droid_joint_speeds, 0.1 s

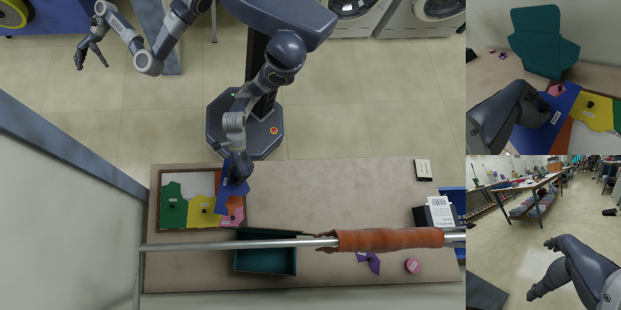R joints 6 62 85 89 -6 -99 -32, 499 -463 101, 44 56 -71, 78 -62 0, 96, tips 15 -12 123, 21 106 124, 4 106 125, -13 107 122, -28 104 102. L joints -64 22 75 125 -48 -85 66, 428 326 101, 51 0 -86, -1 -100 0, 3, tips 15 -36 124, 15 -62 126, 7 -45 64, -10 -42 58, -21 -41 53. Torso joints 471. Base. Camera 593 498 1133, -22 -22 -95, -71 70 0

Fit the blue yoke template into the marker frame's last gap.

[0.00, 0.00, 0.00, 0.00, 0.00, 0.00, 0.00, 0.00, 0.000, 0.000, 0.000, 0.000, 0.000, 0.000, 0.000, 0.000, 0.000, 0.000, 0.000, 0.000, 0.000, 0.000, 0.000, 0.13, -0.05, -0.11, 0.00, 0.57, 0.10, -0.58, 1.00, 0.000, 0.000, 0.000, 0.000, 0.000, 0.000, 0.000, 0.000, 0.000, 0.000, 0.000, 0.000, 0.000, 0.000, 0.000, 0.000, 0.000, 0.000, 0.00]
